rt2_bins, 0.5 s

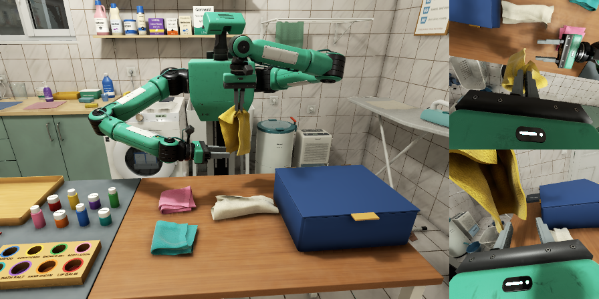R 533 -12 990, -17 98 -14, 98 17 0, 48. L 511 42 1158, -1 -1 -100, 2 -100 1, 5. Base. Camera 1455 -65 1391, -92 5 -39, 6 100 0

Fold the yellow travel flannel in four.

0 121 158 127 126 128 139 144 128 128 128 128 128 128 244 128 128 128
